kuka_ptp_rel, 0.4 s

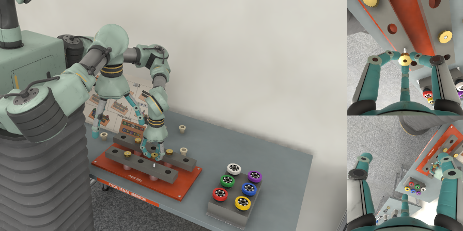R joints 103 11 -74 106 -119 130 143, 383 14 446, 0 0 -100, 0 100 0, 142, tips 0 -82 147, 71 41 147, -71 41 147. L joints 70 60 -95 122 -138 92 128, 380 288 134, 0 0 -100, 0 100 0, 24, tips 0 20 146, 18 -10 146, -17 -10 145. Torso joints 494. Base. Camera 880 -659 971, -35 78 -52, 89 45 6

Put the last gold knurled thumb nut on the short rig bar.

L: PTP_REL {A1 -3.45, A2 -0.95, A3 0.75, A4 -2.08, A5 -1.61, A6 -1.74, A7 5.29}
L: GRIP(9.4)
